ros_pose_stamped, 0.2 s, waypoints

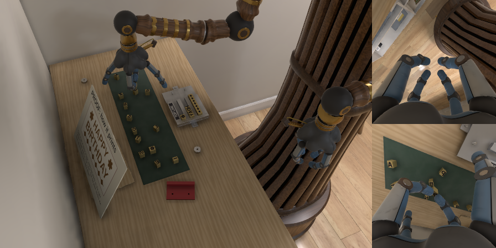R 598 -329 892, 1 -1 -100, 48 88 0, 11, tips 0 -15 163, 120 0 175, 0 15 164, -120 0 175. L 177 240 874, 0 0 -100, -1 -100 0, 34, tips 0 27 179, 27 0 179, 0 -27 178, -27 0 179. Base. Camera 826 638 1844, -27 -57 -78, -91 42 0
right_pose: {position: {x: 0.5978, y: -0.3286, z: 0.8917}, orientation: {x: 0.248, y: 0.969, z: -0.004, w: 0.005}}
right_gripper: {position: 0.0108}
right_thumb: {thumb_x: 0.0000, thumb_y: -0.0153, thumb_z: 0.1632}
right_index: {index_x: 0.1199, index_y: 0.0001, index_z: 0.1753}
right_middle: {middle_x: -0.0003, middle_y: 0.0151, middle_z: 0.1637}
right_ring: {ring_x: -0.1199, ring_y: 0.0004, ring_z: 0.1753}
left_pose: {position: {x: 0.1765, y: 0.2402, z: 0.8740}, orientation: {x: 1.000, y: -0.004, z: 0.001, w: 0.001}}
left_gripper: {position: 0.0339}
left_thumb: {thumb_x: 0.0000, thumb_y: 0.0269, thumb_z: 0.1788}
left_index: {index_x: 0.0265, index_y: 0.0000, index_z: 0.1786}
left_middle: {middle_x: 0.0000, middle_y: -0.0266, middle_z: 0.1785}
left_ring: {ring_x: -0.0271, ring_y: 0.0001, ring_z: 0.1793}
base: {forward: 0.0000, left: 0.0000, turn_left: 0.000}

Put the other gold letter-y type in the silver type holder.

right_pose: {position: {x: 0.5138, y: -0.2012, z: 0.8917}, orientation: {x: 0.605, y: 0.796, z: -0.002, w: 0.001}}
right_gripper: {position: 0.0000}
right_thumb: {thumb_x: 0.0000, thumb_y: -0.0033, thumb_z: 0.1534}
right_index: {index_x: 0.1159, index_y: 0.0001, index_z: 0.1773}
right_middle: {middle_x: -0.0003, middle_y: -0.0038, middle_z: 0.1487}
right_ring: {ring_x: -0.1159, ring_y: 0.0004, ring_z: 0.1773}
left_pose: {position: {x: 0.1770, y: 0.2403, z: 0.8740}, orientation: {x: 1.000, y: 0.000, z: 0.000, w: 0.000}}
left_gripper: {position: 0.0345}
left_thumb: {thumb_x: 0.0000, thumb_y: 0.0271, thumb_z: 0.1786}
left_index: {index_x: 0.0277, index_y: 0.0000, index_z: 0.1788}
left_middle: {middle_x: 0.0000, middle_y: -0.0273, middle_z: 0.1788}
left_ring: {ring_x: -0.0274, ring_y: 0.0000, ring_z: 0.1788}
base: {forward: -0.0002, left: -0.0005, turn_left: 0.000}
